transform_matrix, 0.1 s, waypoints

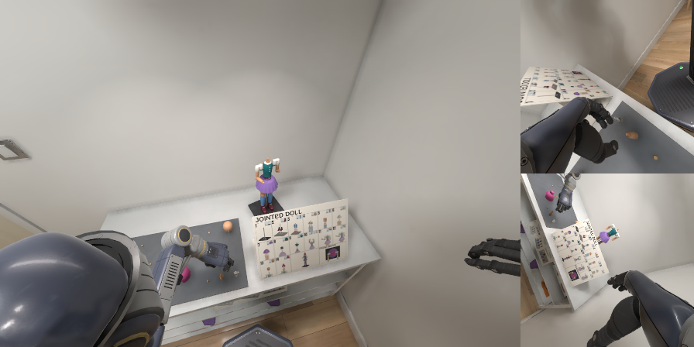R 358 -364 493, 30 -17 -94, 51 86 0, 96, tips 15 -12 123, 21 106 124, 4 106 125, -13 107 122, -28 104 102. L 289 270 121, 7 9 -99, -29 96 7, 29, tips 15 -25 125, 24 -69 125, 6 -69 125, -10 -41 66, -21 -39 60. Base. Camera 109 29 849, 69 27 -68, 36 -93 0
right matrix: -0.810 0.506 0.296 0.358 0.476 0.863 -0.169 -0.364 -0.341 0.004 -0.940 0.493; gripper: 0.096; thumb: 0.015 -0.012 0.123; index: 0.021 0.106 0.124; middle: 0.004 0.106 0.125; ring: -0.013 0.107 0.122; little: -0.028 0.104 0.102
left matrix: -0.956 -0.286 0.065 0.289 -0.280 0.955 0.095 0.270 -0.089 0.072 -0.993 0.121; gripper: 0.029; thumb: 0.015 -0.025 0.125; index: 0.024 -0.069 0.125; middle: 0.006 -0.069 0.125; ring: -0.010 -0.041 0.066; little: -0.021 -0.039 0.060
base: 0.000 0.000 0.000

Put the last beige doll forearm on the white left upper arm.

right matrix: -0.809 0.509 0.296 0.358 0.477 0.861 -0.176 -0.364 -0.344 -0.001 -0.939 0.493
left matrix: -0.949 -0.316 0.002 0.278 -0.316 0.949 0.008 0.274 -0.005 0.007 -1.000 0.085; thumb: 0.014 -0.026 0.124; little: -0.022 -0.039 0.060
